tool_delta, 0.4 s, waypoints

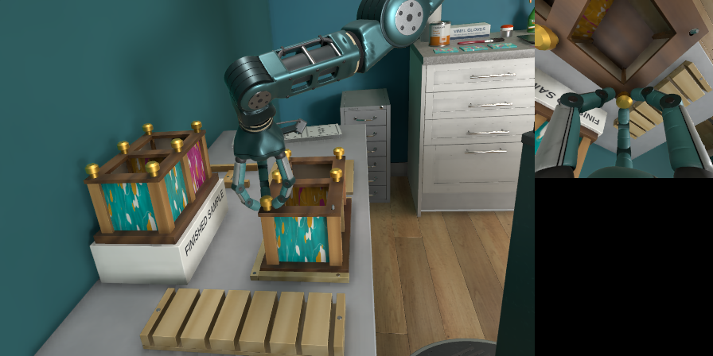R -44 369 738, 0 100 0, 3 0 -100, 28, tips 0 -24 152, 18 10 152, -19 11 152. Base. Camera 525, -4 40 91, 99 11 0

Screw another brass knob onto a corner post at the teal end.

R501500500500501403502t500500500i502501500m499501500 B500500500
